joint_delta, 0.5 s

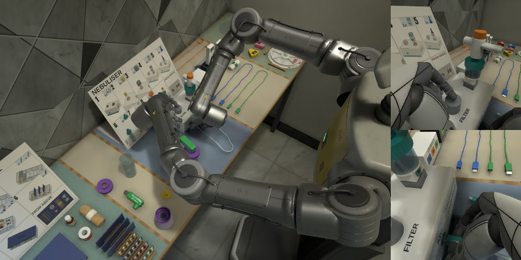R joints 85 36 -115 95 -119 69 37, 597 -182 857, 63 16 -76, -30 -86 -42, 1, tips 18 38 121, 19 62 123, 7 49 68, -11 47 60. L joints 69 14 -63 57 110 -51 -8, 659 -159 948, -50 -37 -78, -56 83 -3, 38, tips 13 -13 134, 16 -88 136, 7 -47 80, -11 -44 72. Torso joints 805. Base. Camera 331 572 1915, 19 -56 -81, -94 -35 2

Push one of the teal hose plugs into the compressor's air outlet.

R499501501487504494487499t506531484i507471480m500499500r500499500 L502485494471498487499502t500500500i494496500m500500500r500500501 T499 B500500500
